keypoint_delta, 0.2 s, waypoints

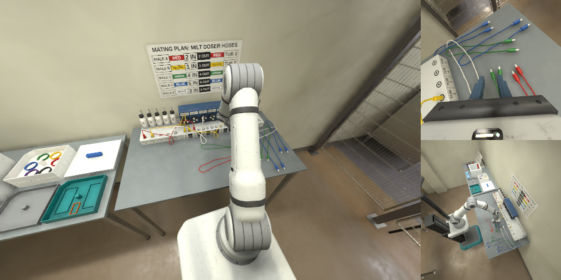R 216 635 626, 63 77 4, -19 20 -96, 28. Base. Head -17 47. Camera 747, 0 73 68, 100 0 0

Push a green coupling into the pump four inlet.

R486542500513494478519478475 B500500500 E500499
